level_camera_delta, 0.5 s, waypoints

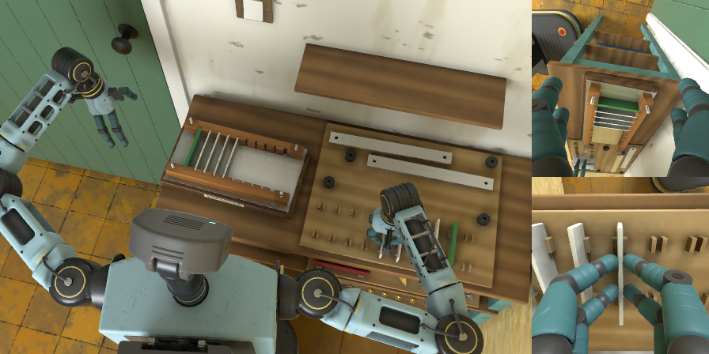R 258 1368 485, 1 100 0, -97 1 23, 3, tips 19 -10 131, 19 9 131, -19 10 132, -19 -9 132. L -390 1224 742, 24 97 -2, 7 0 100, 112, tips 19 66 131, 19 -66 131, -19 -66 131, -19 66 131. Base. Camera 1409, -3 90 43, 100 3 0

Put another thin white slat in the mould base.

R499477501500500500497t500508496i500485493m500485493r500515493 L500500500
